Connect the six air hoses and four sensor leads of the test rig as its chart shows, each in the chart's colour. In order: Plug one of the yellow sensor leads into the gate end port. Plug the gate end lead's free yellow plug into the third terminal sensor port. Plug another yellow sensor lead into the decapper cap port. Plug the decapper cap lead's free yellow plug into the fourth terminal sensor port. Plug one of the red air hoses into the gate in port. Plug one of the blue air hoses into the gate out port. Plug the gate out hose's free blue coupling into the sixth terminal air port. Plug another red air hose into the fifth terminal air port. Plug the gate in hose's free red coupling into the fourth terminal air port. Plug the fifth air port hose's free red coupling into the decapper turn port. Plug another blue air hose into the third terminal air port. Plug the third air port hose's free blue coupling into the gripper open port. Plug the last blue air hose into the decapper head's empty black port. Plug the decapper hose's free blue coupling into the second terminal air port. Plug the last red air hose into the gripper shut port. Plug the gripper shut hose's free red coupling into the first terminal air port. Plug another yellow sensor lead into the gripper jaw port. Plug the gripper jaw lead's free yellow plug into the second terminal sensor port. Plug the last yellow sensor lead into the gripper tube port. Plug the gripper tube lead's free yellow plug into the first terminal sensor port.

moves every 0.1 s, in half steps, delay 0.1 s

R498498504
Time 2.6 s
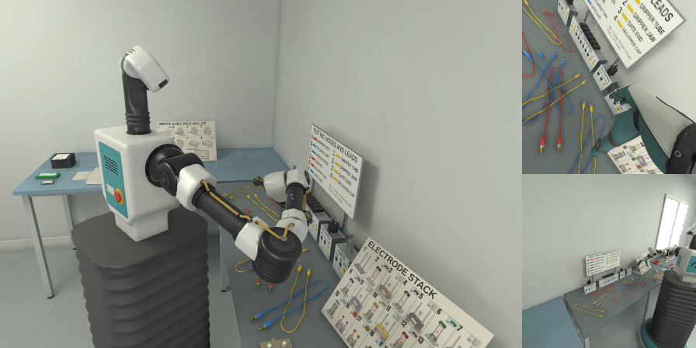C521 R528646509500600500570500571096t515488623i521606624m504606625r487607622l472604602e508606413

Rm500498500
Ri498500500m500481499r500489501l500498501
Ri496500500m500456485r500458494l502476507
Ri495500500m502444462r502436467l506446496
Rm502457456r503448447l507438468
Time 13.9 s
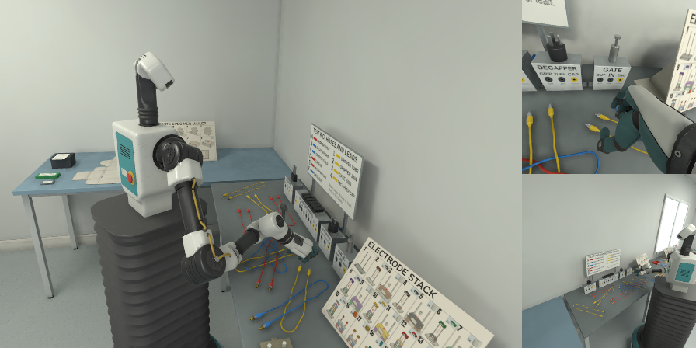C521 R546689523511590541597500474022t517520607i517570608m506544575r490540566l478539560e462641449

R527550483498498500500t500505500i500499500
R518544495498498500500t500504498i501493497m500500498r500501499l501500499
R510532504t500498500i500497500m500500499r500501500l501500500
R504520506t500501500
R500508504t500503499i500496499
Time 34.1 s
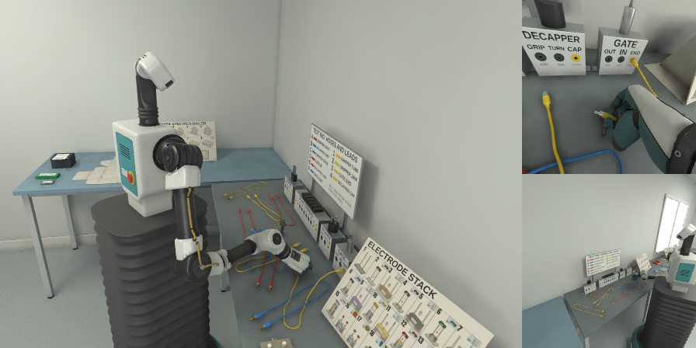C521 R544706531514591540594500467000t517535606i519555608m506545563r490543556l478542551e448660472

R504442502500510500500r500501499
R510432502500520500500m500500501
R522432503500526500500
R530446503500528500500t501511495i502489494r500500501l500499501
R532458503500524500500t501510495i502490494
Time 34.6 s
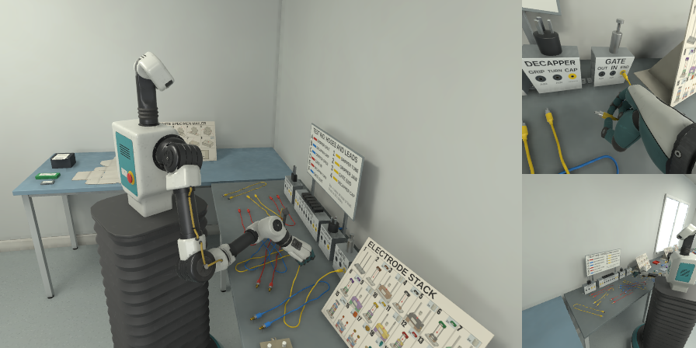C521 R547692531519591538589500455000t517535606i519555608m506546562r490543555l478543550e454660474

R526468503500520500500
R516480501498512500500
R506488502498508500500t502510495
hold
hold
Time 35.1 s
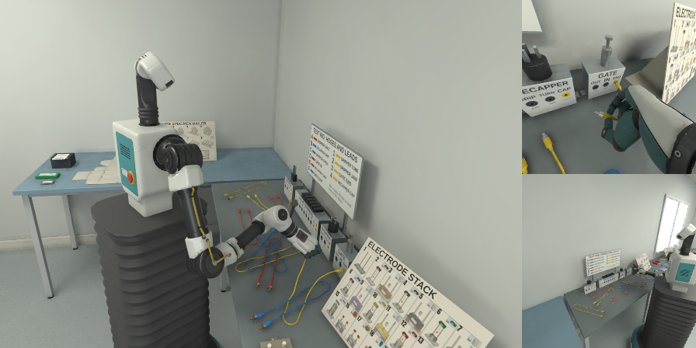C521 R552687530524591535583500444000t517535606i519555608m506546562r490543556l478542551e457661479

hold
R500498502 B500501500
B503506500
B509516499
B515527499
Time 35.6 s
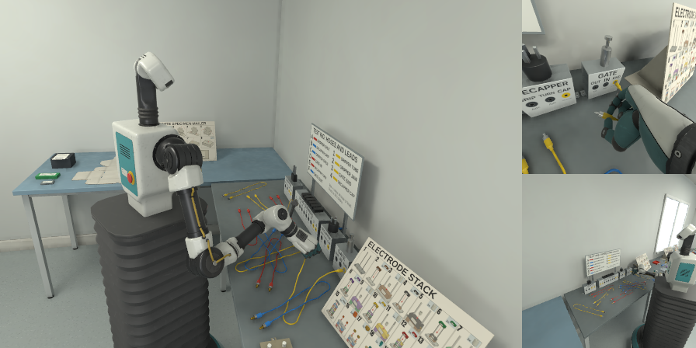C521 R551687532524591535583500444000t517535606i519555608m506546562r490543556l478542551e457661482

B521538498
B526547498
B530554498
B531557498
B532559497
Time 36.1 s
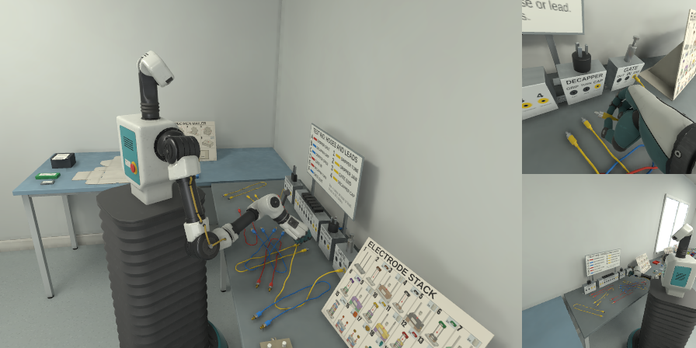C521 R545687560524591534582500443000t517535606i519555608m506546562r490543556l478542551e450661509

B532557497
B530554498
B526547498
B521539498
B515528499
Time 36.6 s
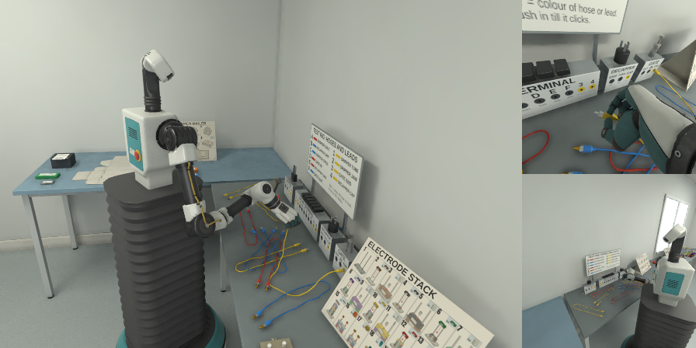C521 R538687588524591534582500443000t517535606i519555608m506546562r490543556l478542551e443661537

B509517500
B504507500
hold
hold
hold
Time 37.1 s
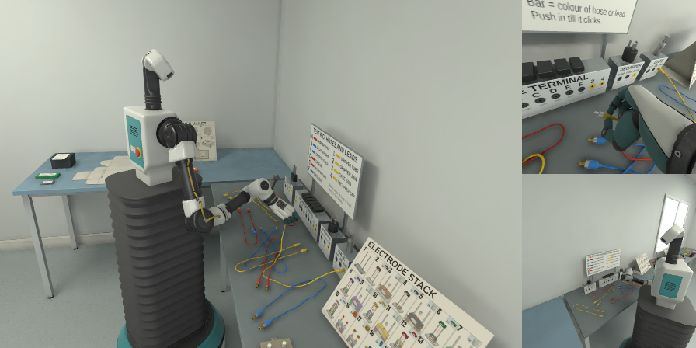C521 R538687592524591534582500443000t517535606i519555608m506546562r490543556l478542551e442661542

hold
hold
hold
Rt503510495i501491495
hold
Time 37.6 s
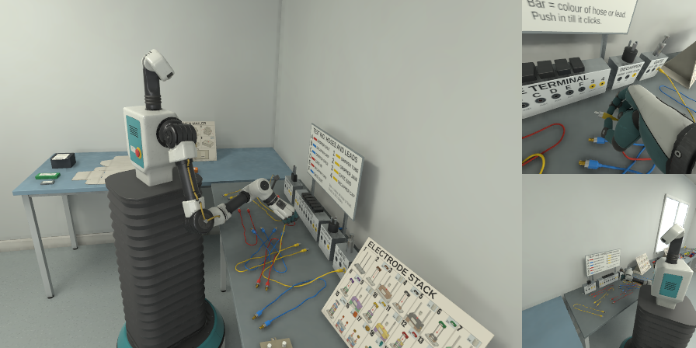C521 R537687592524591534582500443000t518535606i519555608m506546562r490543556l478542551e442661542

hold
hold
R508502500500502500500
R516508497500506500500
R524514495500520500500
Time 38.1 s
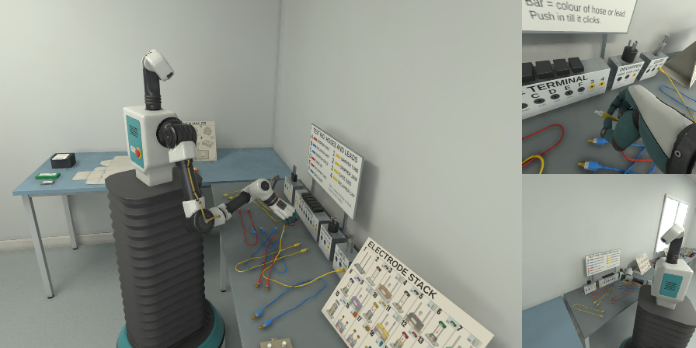C521 R539688592525591534581500441000t518535606i519555608m506546562r490543556l478542551e443661543

R524516495500538500500
R526518499500554500500
R528518503500562500500
R530518507500566500500i502491494
R530516507498564500500t502512494i503489493
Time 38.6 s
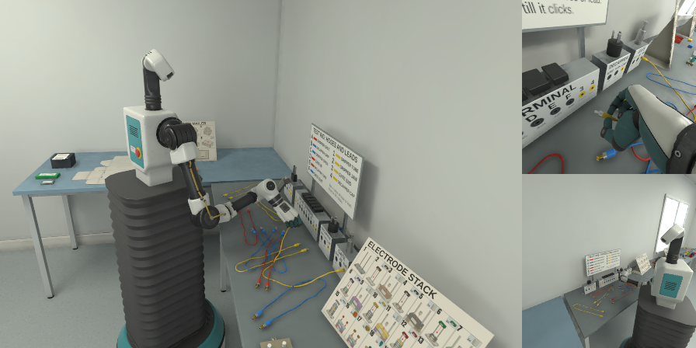C521 R546693591536591522550501413000t518535606i519555608m506546562r490543556l478542551e447664562

R528512507498560500500t502514492i503487491
R524510507498552498500t501510495i502490494
R522508507500538498500
R520508507500526500500
R518504503
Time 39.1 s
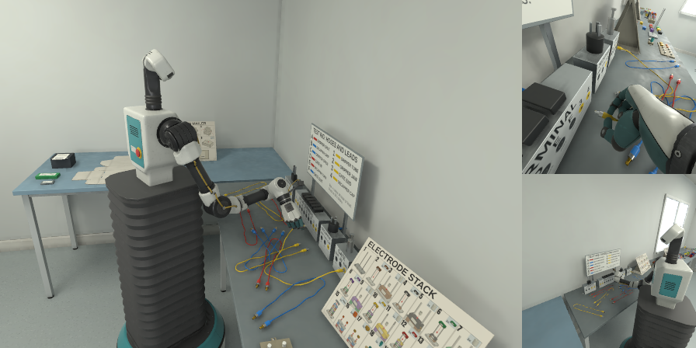C521 R553696592542591505513500401000t518535606i519555608m506546562r490543556l478542551e458660578

R512502504
R506500502500500500500
hold
hold
R498496500
hold
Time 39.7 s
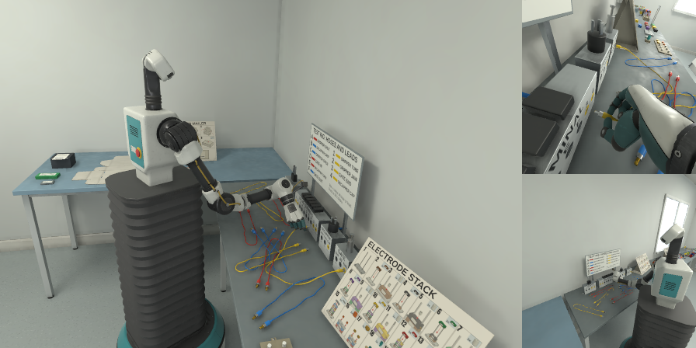C521 R555697592542591505511500401000t518535606i519555608m506546562r490543556l478542551e460659580

hold
hold
hold
R496496498
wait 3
R502492502500494500500
R508490504500486500500
R512492504
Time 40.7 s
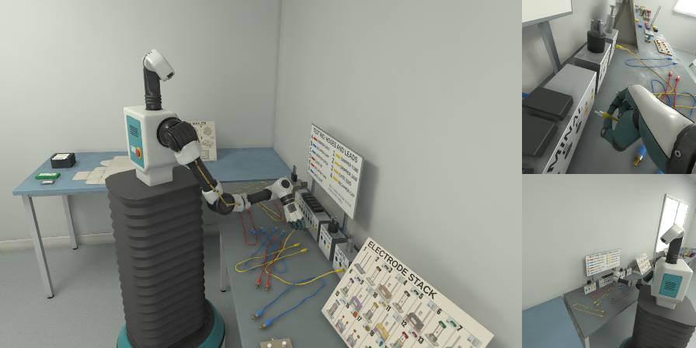C521 R555697592542591506514500401000t518535606i519555608m506546562r490543556l478542551e460659579

R512494504500494498500
R512496504
R508496502
R508494502
R508492504
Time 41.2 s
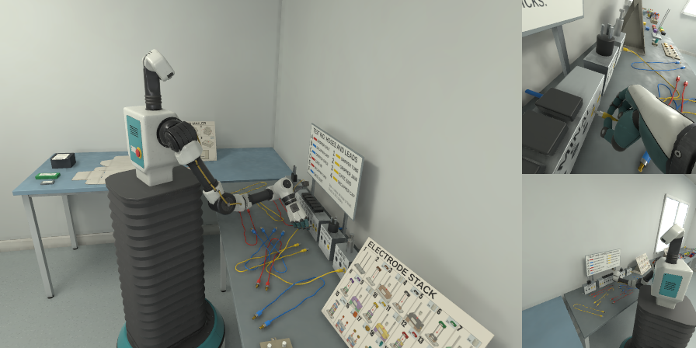C521 R559696593542590507518500402000t518535606i519555608m506546562r490543556l478542551e461658579

R508492506500504500500
R510492506500508500500i502489492
R512490506500512500500t502513493i503487491
R512490506500514500500t503515492i503485489
R514492507502514498500t504517490i501482487
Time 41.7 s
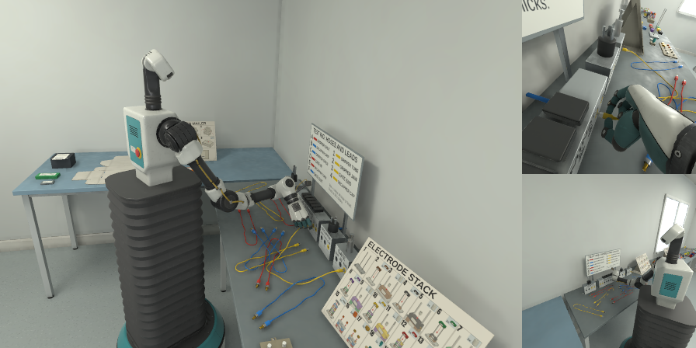C521 R560696593542591505512500401000t516535606i520556608m506546562r490543556l478542551e465655583

R514492507500514498500t506519489i504481486
Rt506521487i505480484
R510490504
R510492504
R510494502
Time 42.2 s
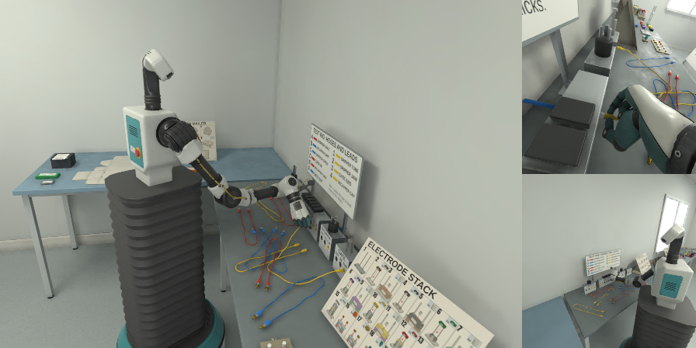C521 R561696594542591502505500400000t515536606i519556608m506546562r490543556l478542551e467653586

hold
R510492500
hold
hold
R506492498500492498500
R502492496500484498500
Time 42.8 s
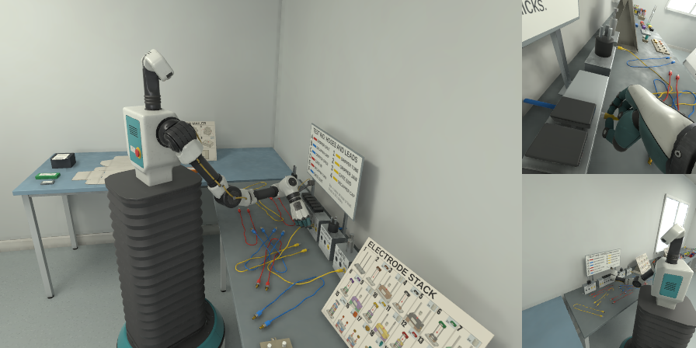C521 R562696594542591502505500400000t515536605i519556608m506546562r490543556l478542551e467654585

R496494494500480500500
R490494494500484500500t505516491i504484488
R492494496500490500500t501506497i501494496
R496494498t499499500i500501500
R498494500t498497500i499504500
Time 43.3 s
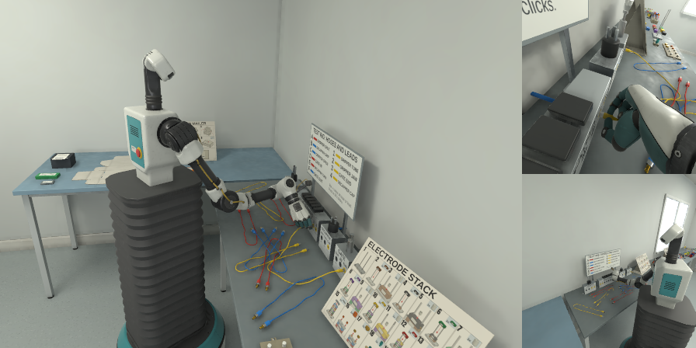C521 R561696593542591508518500402000t517535606i519556608m506546562r490543556l478542551e463657581

Rt499495500i499505500
Rt500492501i499509499m500499505r500498503l501499504
R498496500t501496500i499506499m500499506l500499503
R498492500t502500500m500500506r500498507l501498506
R496486500m500500506r500500504l500500503
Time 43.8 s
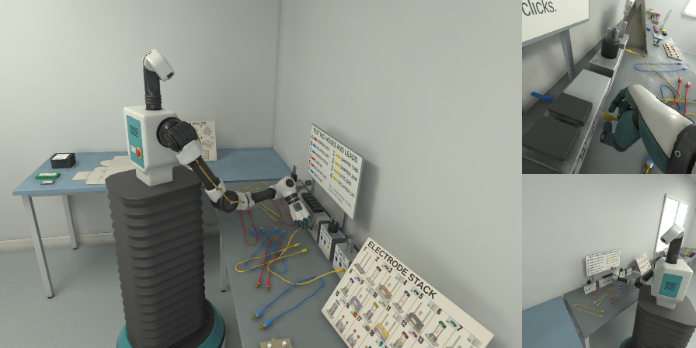C521 R561695593542591507518500402012t516528607i518564608m506545567r490541559l478541554e464656581

R494476500m500499505r500499503l500500503
R490468498t500498500i500501500m500499504r500500502l500500502
R482464497500498500500t500498500m500499503
R472466491500494500500r500500502
R463470475500482500500r500500502l501500501
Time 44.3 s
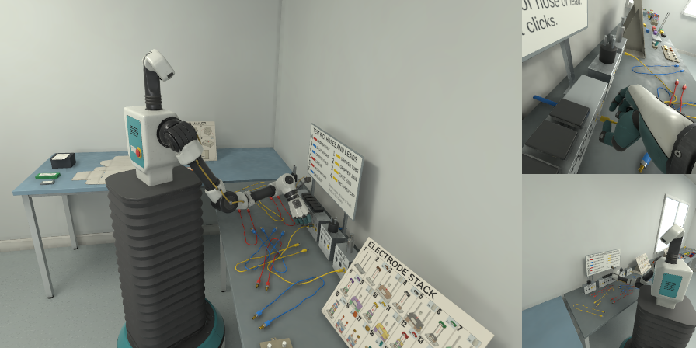C521 R559690593541591508519500402011t517528606i518566608m507543574r490541564l478540558e462658578

R458474457500470500500
R464484431500460500500
R471496411500452500500l500499501
R481504405500450498500
R483506411500452500500
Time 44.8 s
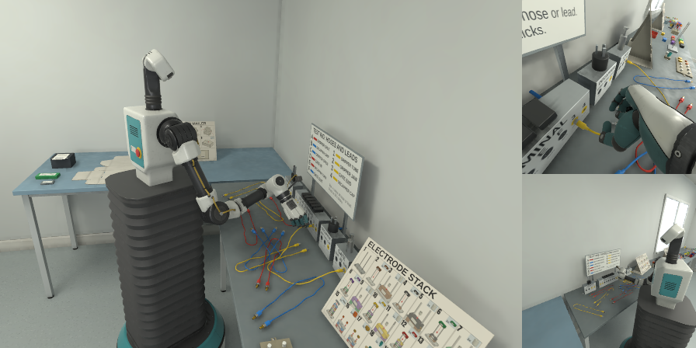C521 R551687579538591519546500411011t517528606i518566608m507543574r490541565l479539559e453658545

R485510422500458500500
R486516432500462500500
R490528442500464500500
R492534452500466500500
R499540468500474500500
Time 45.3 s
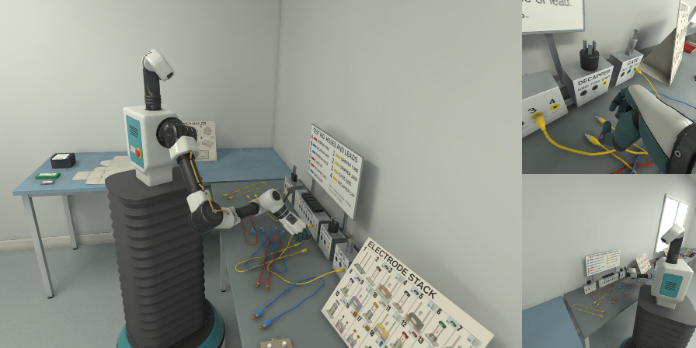C521 R548693561528591532575500434011t517528606i518566608m507543574r490541566l478539560e453636511

R503536484500482500500
R506528496
R504518500500496500500
R502508502
hold
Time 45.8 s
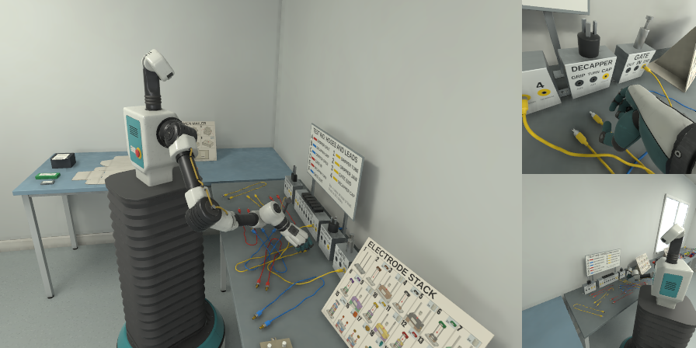C521 R549699558525590534581500441011t517528606i518566608m507543574r490541566l478539560e452636511

R500498502
hold
R500498502
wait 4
R500498504
hold
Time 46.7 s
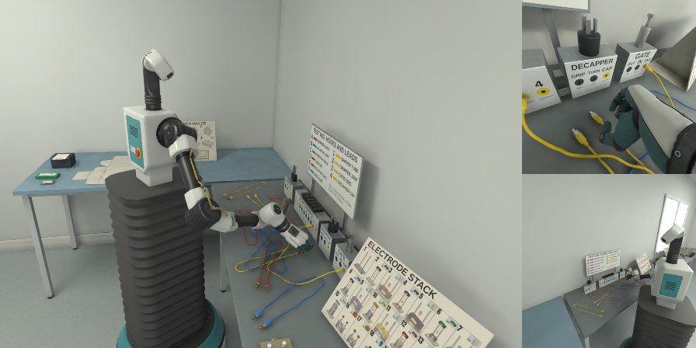C521 R549700558525590534581500441011t517528606i518566608m507543574r490541566l478539560e452637512

hold
hold
R504504508
R510512514
R513522522500502500500
R513526524
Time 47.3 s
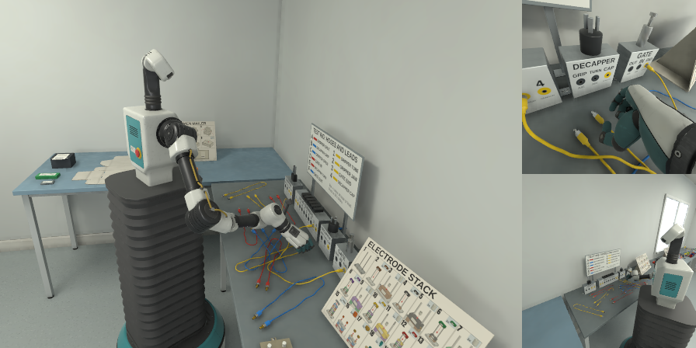C521 R550701560525590534581500441011t517528606i518566608m507543574r490541566l478539560e451642516

R511530518
R508526512498500500500
R502524504
R498518502
R498510502
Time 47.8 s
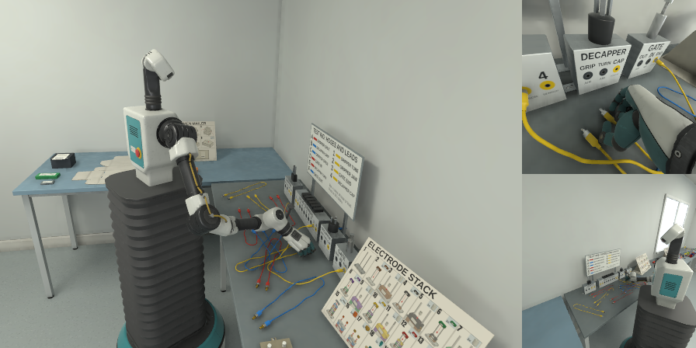C521 R552708563525591534580500440011t517528606i518566608m507543574r490541566l478539560e449649524

R498504502
hold
R500504500t500499501
Rt500504501i500496501
hold
Ri500496501
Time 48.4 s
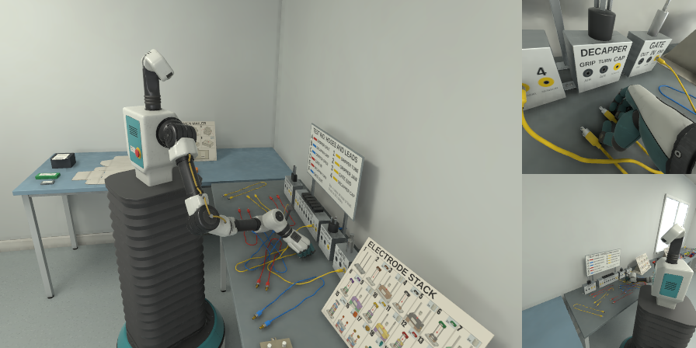C521 R552709563526591534580500440008t518530606i518563608m507543574r490541566l478539560e449649524

Rt500503500i501495500
hold
Rt499502500i500495500
Rt499502500i500498500
Rt500505498i501494497m500500499r500500499l501500499
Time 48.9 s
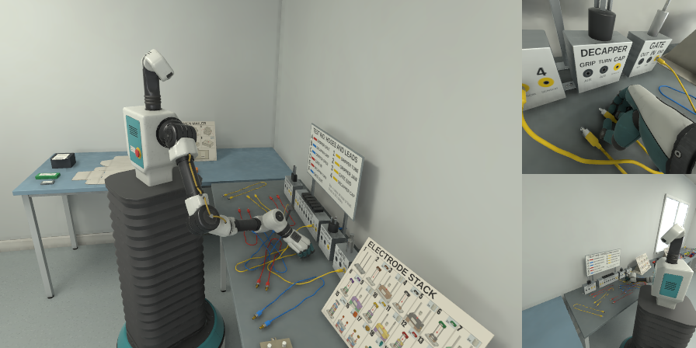C521 R552709563526591534580499440003t518533606i518559608m507543574r490541566l478539560e449650525

Rt501514493i503487492m500500497r500500497l501500497
Rt502519488i504481487
Rm500500497r500500497
Rt502519489i504481488m500500497r500500497l501500497
Rm500500497
